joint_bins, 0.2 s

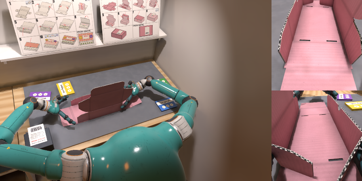R joints 61 67 -33 93 -49 60 -164, 532 -142 50, 3 91 -41, 100 -3 1, 126, tips 0 -79 143, 12 76 144, -12 76 146. L joints 78 75 -55 93 -42 57 -166, 534 151 52, -1 -83 -55, -100 1 0, 126, tips 0 102 126, 12 -101 129, -12 -100 130. Torso joints 372. Base. Camera -293 276 1024, 60 -40 -69, -44 -89 13

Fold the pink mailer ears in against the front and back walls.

128 128 128 127 128 128 128 249 128 128 128 128 128 128 128 128 128 128 128 128 128 128 128 128 255 128 128 128 128 128 128 128 128 128 128 128 128 128
